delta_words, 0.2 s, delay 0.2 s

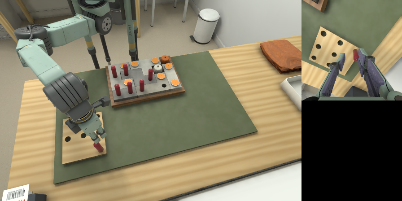R -174 557 214, 0 100 1, 70 1 -72, 33. Base. Camera 701, 2 85 53, 100 -3 0

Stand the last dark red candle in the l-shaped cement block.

R left 5 down 8 near 26 tipnear 1 B500500500
